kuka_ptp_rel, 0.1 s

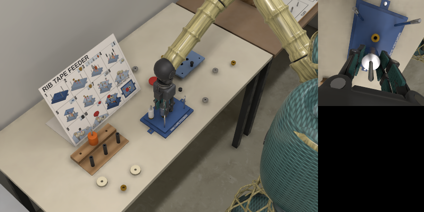R joints 125 24 51 114 -66 -58 -5, 643 -19 89, 0 0 -100, -97 23 0, 38. Torso joints 570. Base. Camera 154 985 1486, 28 -56 -78, -89 -46 0

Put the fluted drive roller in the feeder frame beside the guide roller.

PTP_REL {A1 -0.16, A2 -0.17, A3 -0.12, A4 -0.02, A5 -0.14, A6 0.23, A7 0.13}
GRIP(23.5)
